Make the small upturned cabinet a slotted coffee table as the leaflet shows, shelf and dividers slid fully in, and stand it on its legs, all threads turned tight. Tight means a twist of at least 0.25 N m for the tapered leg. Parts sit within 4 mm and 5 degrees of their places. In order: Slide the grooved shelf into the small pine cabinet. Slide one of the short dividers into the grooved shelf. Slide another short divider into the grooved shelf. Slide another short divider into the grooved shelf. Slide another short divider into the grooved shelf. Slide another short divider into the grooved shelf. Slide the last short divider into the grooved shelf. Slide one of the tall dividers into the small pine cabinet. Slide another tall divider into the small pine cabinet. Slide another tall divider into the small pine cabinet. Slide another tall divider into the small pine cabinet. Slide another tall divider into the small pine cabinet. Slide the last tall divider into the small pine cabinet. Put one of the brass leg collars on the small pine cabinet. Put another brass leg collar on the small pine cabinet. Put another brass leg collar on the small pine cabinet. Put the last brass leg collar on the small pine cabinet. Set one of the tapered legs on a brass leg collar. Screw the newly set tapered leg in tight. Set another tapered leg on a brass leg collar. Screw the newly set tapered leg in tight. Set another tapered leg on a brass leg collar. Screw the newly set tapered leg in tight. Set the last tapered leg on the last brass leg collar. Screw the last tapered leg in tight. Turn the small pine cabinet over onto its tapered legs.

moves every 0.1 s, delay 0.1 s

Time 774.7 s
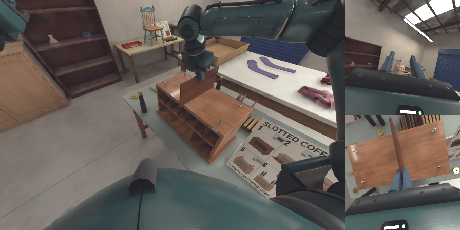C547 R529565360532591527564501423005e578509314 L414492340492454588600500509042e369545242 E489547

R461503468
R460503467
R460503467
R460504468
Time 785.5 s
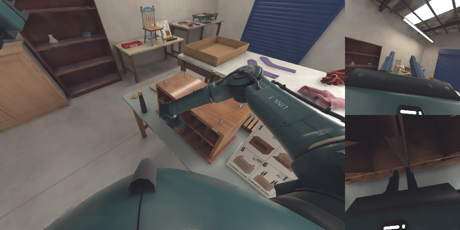C547 R515637355537587531564501423020e554546322 L414492340492454588600500509042e369544242 E489547

R492498493
R484493487500500500496
R483478486
R487462490e497477502
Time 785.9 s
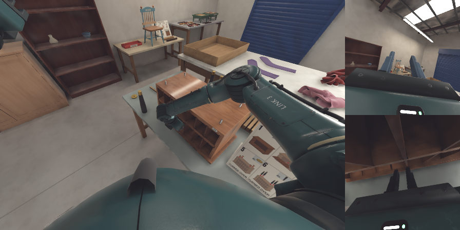C547 R511635351537587531564501423016e551544322 L414492340492454588600500509042e369544242 E489547

R494452495e505467501
R499448498
R502447500
R505449501
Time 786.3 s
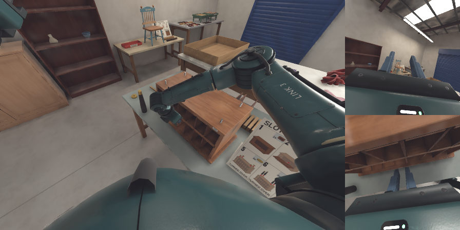C547 R509613349537587532564501423016e555529322 L414491340492454588600500509042e369544243 E489547

R513451504e519470496
R523455507e526471494
R534465511e534478492
R542476514499500500500e540488491
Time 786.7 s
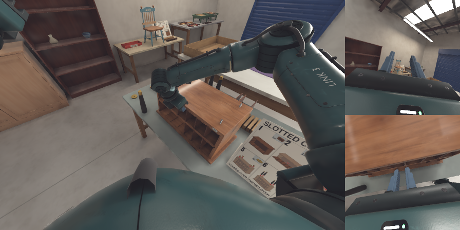C547 R516593352537587532564501423016e567518320 L414492340492454588600500509042e369545242 E489547

R547486515e543493489
R550494516e543496487
R551499516499500500500e541501486
R550500516499500501500e538503485
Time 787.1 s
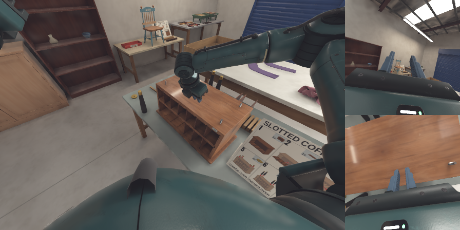C547 R537588358536588531564501423016e585517314 L414492340492454588600500509042e369544242 E489547

R550500516e537504483
R549499516e532504483
R550500516499499500500e530505482
R550500517499499501500e528506482
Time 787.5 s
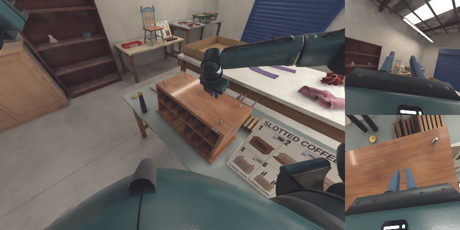C547 R559588365535588531564501423016e600519307 L414492340492454588600500509042e369545242 E489547

R551500516e525505482
R550500516
R550500516500500501500
R550500516
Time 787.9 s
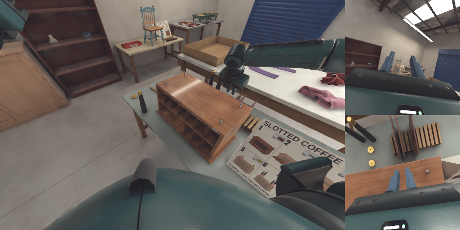C547 R581588373534589530565501424016e610522299 L414492340492454588600500509042e369544242 E489547

R550500516499499500500
R549500516499499500500e508503492
R549505516500500501500
R547511516500500501500
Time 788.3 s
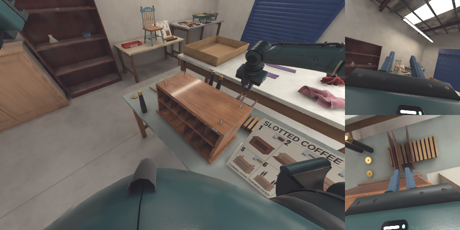C547 R603588380533590529566501424016e614524296 L414492340492454588600500509042e369544242 E489547

R544522514
R537531513
R529540510500500500500
R522546508e490518512
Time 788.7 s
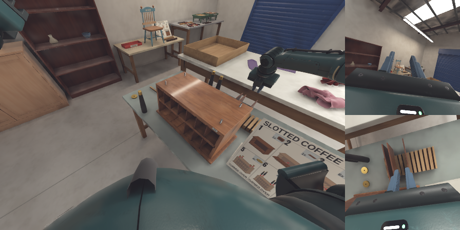C547 R621599386532590529565501424016e613531298 L414492340492454588600500509042e369544242 E489547

R518547507e488520514
R514544506500499501500e487523513
R510535504
R506523503
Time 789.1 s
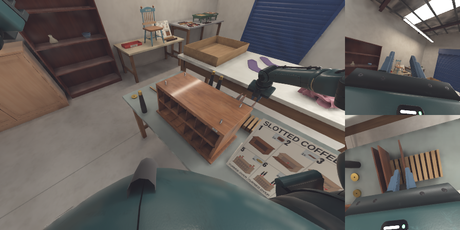C547 R629618388531591528566501425016e608540304 L414492340492454588600500509042e369544242 E489547

R502512502
hold
R500501500
hold
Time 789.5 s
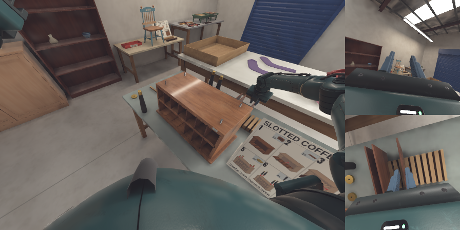C547 R631622389531590529566501425016e606542305 L414492340492454588600500509042e369544242 E489547

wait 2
R500506500
R500511500
R499513500
R499513500500500499500
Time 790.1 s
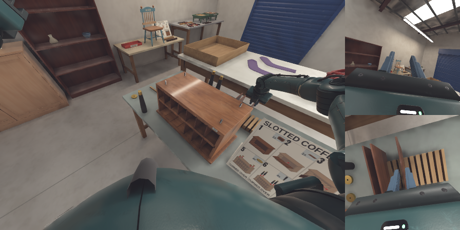C547 R631626389531591529566501425016e605545305 L414492340492454588600500509042e369544242 E489547

R500513500
R500513500
R500512500
R499512500
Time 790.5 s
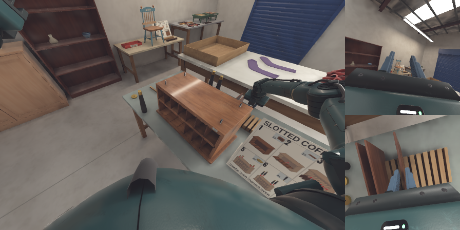C547 R631631388532590529566500425016e603549306 L414492340492454588600500509042e369544242 E489547

R500511500
R500510500
hold
hold
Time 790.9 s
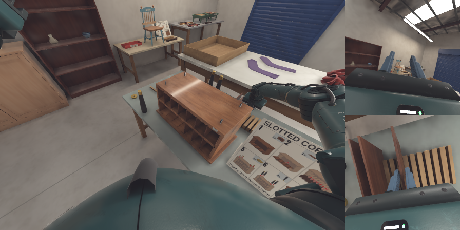C547 R630636389532590529566500425016e601552307 L414492340492454588600500509042e369544242 E489547

hold
R501500500500500500484
hold
hold
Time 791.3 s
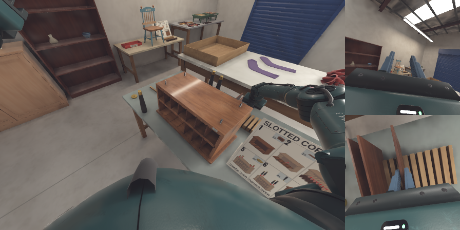C547 R631636389532590529566500425006e601552307 L414492340492454588600500509042e369544242 E489547

R499500500
hold
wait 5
R500500501
hold
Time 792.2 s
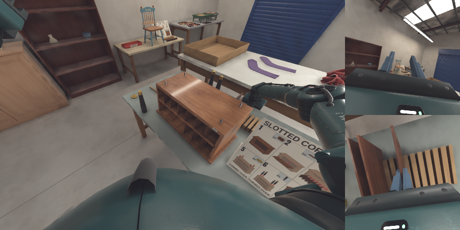C547 R631636389532590529566500425005e601552307 L414492340492454588600500509042e369544242 E489547

hold
hold
R500490500
R500479500
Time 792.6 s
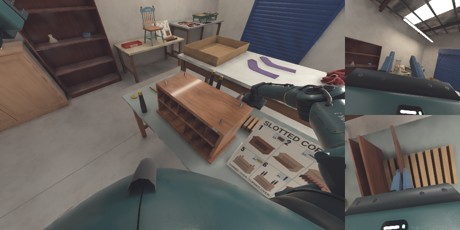C547 R630634389532590529566500425005e601551307 L414492340492454588600500509042e369544242 E489547

R500471500e511477495
R501466500
R501459500
R501452499
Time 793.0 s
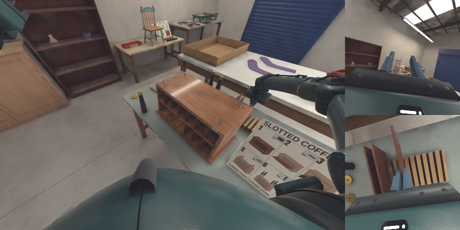C547 R631620389532590529566501425005e607541304 L414492340492454588600500509042e369545242 E489547

R500449500
R500453500
R500464500e504482495
R500476500
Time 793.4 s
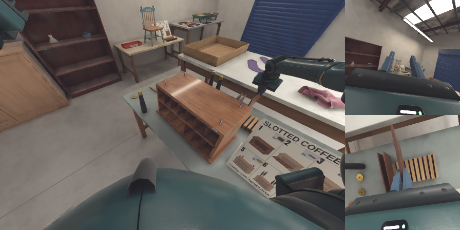C547 R631600389532590529566501425005e611532300 L414492340492454588600500509042e369545242 E489547

R501488500
R501496500
hold
hold
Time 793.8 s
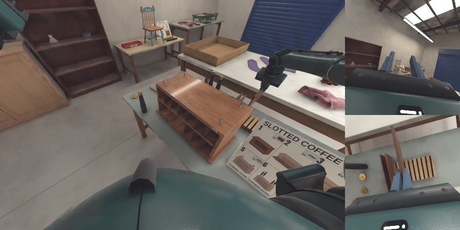C547 R631597389532590529566500425005e611531300 L414492340492454588600500509042e369545242 E489547

hold
R494489499
R489476497
R484463495
R480455493
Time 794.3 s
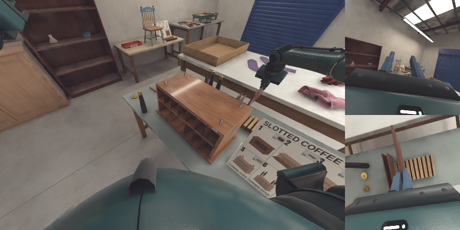C547 R628590388532590529566501425005e613527298 L414492340492454588600500509042e369545242 E489547

R476452493
R472454491499501500500e499481495
R464463489e497481497
R456474487e496485499
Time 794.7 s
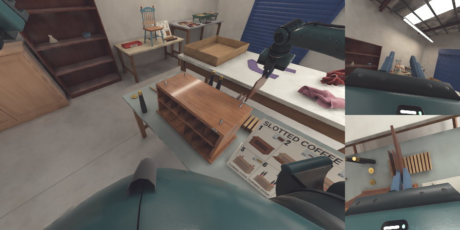C547 R616570385532590528566501425005e613519295 L414492340492454588600500509042e369544242 E489547

R451485486e495489501
R448494485e493492505
R447500484e491492507
R446501484500501500500e488492509
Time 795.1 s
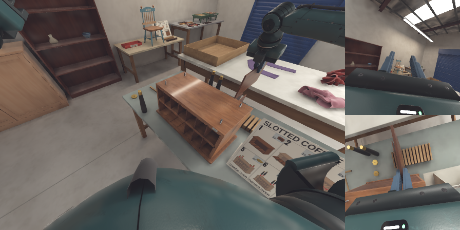C547 R595565378532590528565500424005e610515297 L414492340492454588600500509042e369544242 E489547

R446500484e485492511
R447500485e482492513
R447500485e479491514
R447500484e476491515
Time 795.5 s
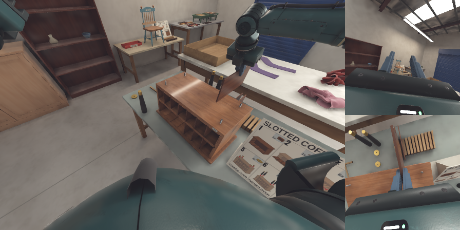C547 R571565372532590528565500424005e603511302 L414492340492454588600500509042e369545242 E489547

R447500484e473490515
R447501485e470491515
R447500485e467492515
R447500484500501501500e465493515
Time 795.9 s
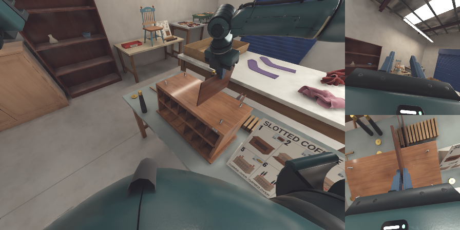C547 R548565365532591528565500424005e590507308 L414492340492454588600500509042e369544242 E489547

R447500484e462493514
R447500484e460494512
R447500485e457496510
R446500485500500500500e456498508
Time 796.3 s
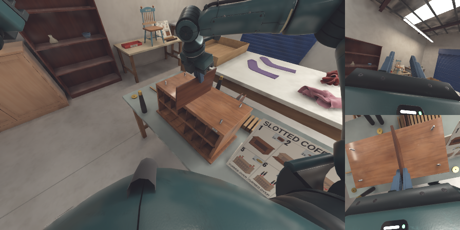C547 R525565358532591527564500423005e572505314 L414492340492454588600500509042e369545242 E489547

R447499485e454499506
R447500484e454500504
R448503485e453503502
R450509485e454507500
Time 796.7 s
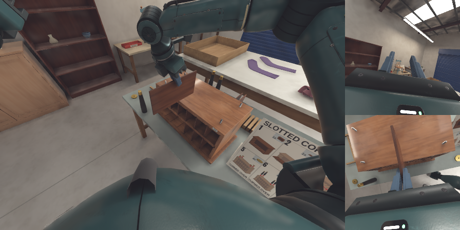C547 R501565351532591527564500423005e552505316 L414492340492454588600500509042e369544242 E489547

R460524488500500501500e462514501
R472540492e472521503
R486550497e483526506
R495554499e490527507
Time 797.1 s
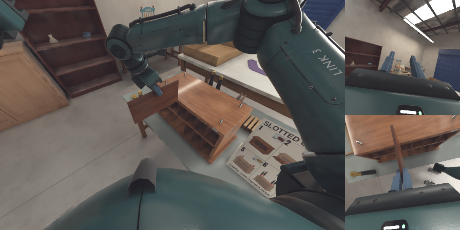C547 R486578346532591526563500423005e539513317 L414492340492454588600500509042e369544242 E489547

R500554500e493526506
R500554500500500500500
R500555500
R500554500
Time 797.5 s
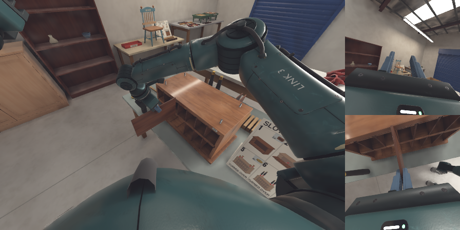C547 R485602346532591526563500422005e535526319 L414492340492454588600500509042e369545242 E489547

R500553500e491531500
R500549500e491527499
R500538499
R500525500
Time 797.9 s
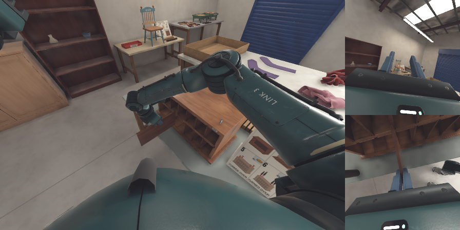C547 R485624346532591526563500422005e531539318 L414492340492454588600500509042e369544242 E489547

R500512500
R500504500
hold
hold
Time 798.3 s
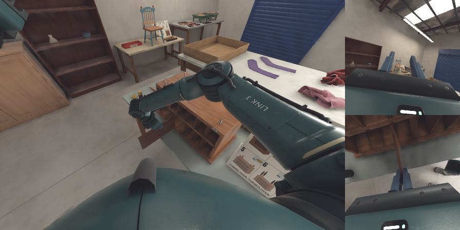C547 R485629346532591526563500422005e531541318 L414492340492454588600500509042e369544242 E489547

R503503503
R505506505
hold
R501501501
hold
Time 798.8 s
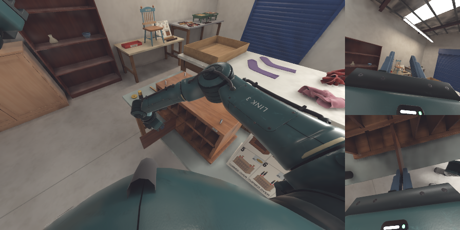C547 R486631348532591526563500422005e532542318 L414492340492454588600500509042e369544242 E489547

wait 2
R501501501
R502503502
R503505502
R502505501500500501500
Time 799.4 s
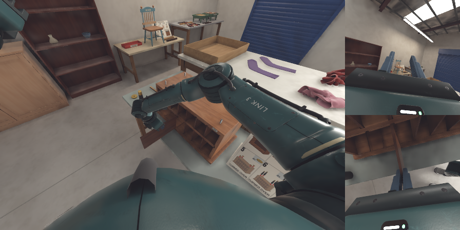C547 R487632348532591526563500422005e532543318 L414492340492454588600500509042e369544242 E489547

R502505501
R502505501
R502505502
R501504502499500500500
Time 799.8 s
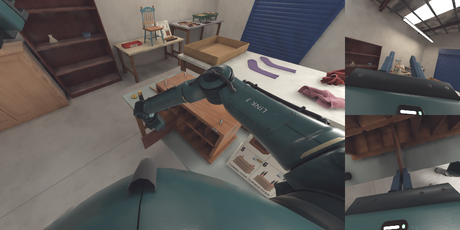C547 R488634349531591526563500422005e532544318 L414492340492454588600500509042e369544242 E489547

R502504502
R504504502
R500500500500500500500
hold
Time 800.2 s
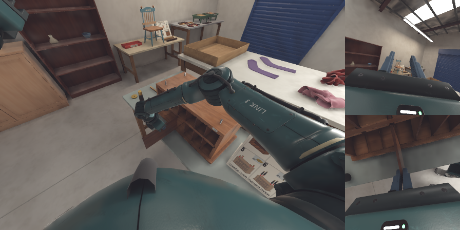C547 R489634350532591526563500422005e532545318 L414492340492454588600500509042e369544242 E489547

R498499499
hold
hold
hold
R497498498
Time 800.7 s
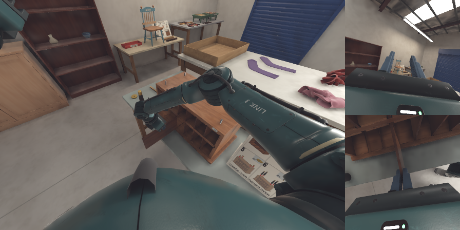C547 R488634349532591526563500422005e532545318 L414492340492454588600500509042e369544242 E489547

R494497495
R494495495
R495493496
R497491497
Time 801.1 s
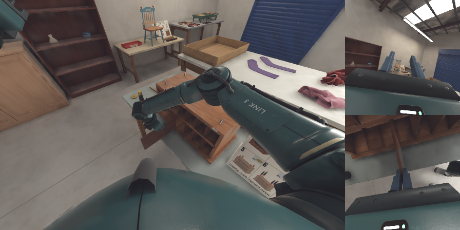C547 R486633348532591526563500422005e531544318 L414492340492454588600500509042e369544242 E489547

R498491498
R500493499
R500496500
R500499500
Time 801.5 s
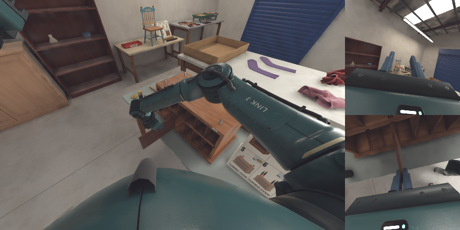C547 R486629347532591526563500422005e531542318 L414492340492454588600500509042e369544242 E489547

hold
hold
hold
R502503501500500501500
R504505502
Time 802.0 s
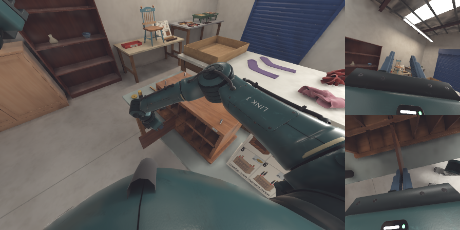C547 R486630347532591526563500422005e532542318 L414492340492454588600500509042e369544242 E489547

hold
R501501501
hold
hold
hold
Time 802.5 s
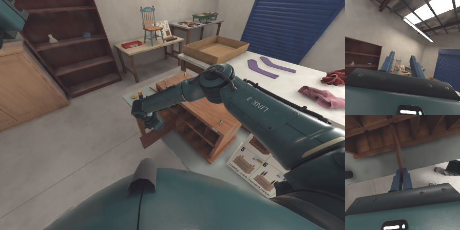C547 R487631347531591526563500422005e532543318 L414492340492454588600500509042e369544242 E489547

R501501501
R502503502
R503505502499500500500
R502505501
R502505501
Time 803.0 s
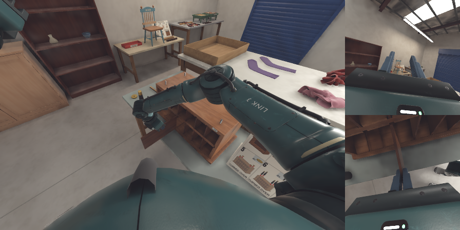C547 R487633348531592525563500422005e533544319 L414492340492454588600500509042e369544242 E489547

R501505501500500501500
R501505501
R502505501
R503505502
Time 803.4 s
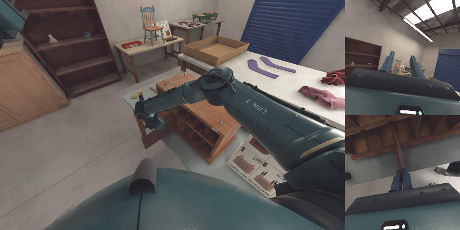C547 R488634349531591526563500422005e533545319 L414492340492454588600500509042e369544243 E489547

R499499500
hold
R499499499500500500500
hold
